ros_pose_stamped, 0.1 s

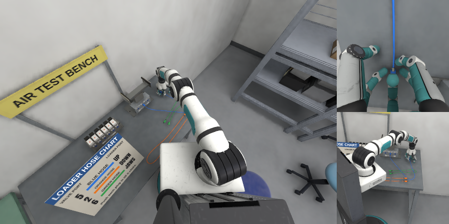R 738 210 855, 0 0 -100, -5 100 0, 54, tips 0 -60 146, 21 -7 147, 14 20 147, 12 -17 93, -20 -7 147. Base. Camera 10 186 1797, 48 -2 -88, -4 -100 0
pose: {position: {x: 0.7379, y: 0.2103, z: 0.8550}, orientation: {x: 0.023, y: -1.000, z: -0.002, w: 0.001}}
gripper: {position: 0.0539}
thumb: {thumb_x: 0.0000, thumb_y: -0.0598, thumb_z: 0.1465}
index: {index_x: 0.0211, index_y: -0.0069, index_z: 0.1468}
middle: {middle_x: 0.0144, middle_y: 0.0200, middle_z: 0.1465}
ring: {ring_x: 0.0120, ring_y: -0.0166, ring_z: 0.0934}
little: {little_x: -0.0204, little_y: -0.0069, little_z: 0.1466}
base: {forward: 0.0000, left: 0.0000, turn_left: 0.000}

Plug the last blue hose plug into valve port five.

pose: {position: {x: 0.7380, y: 0.2104, z: 0.8548}, orientation: {x: 0.023, y: -1.000, z: -0.002, w: 0.001}}
gripper: {position: 0.0508}
thumb: {thumb_x: 0.0000, thumb_y: -0.0597, thumb_z: 0.1464}
index: {index_x: 0.0216, index_y: -0.0069, index_z: 0.1471}
middle: {middle_x: 0.0104, middle_y: 0.0150, middle_z: 0.1465}
ring: {ring_x: 0.0122, ring_y: -0.0170, ring_z: 0.0940}
little: {little_x: -0.0144, little_y: -0.0049, little_z: 0.1466}
base: {forward: -0.0001, left: 0.0001, turn_left: 0.000}
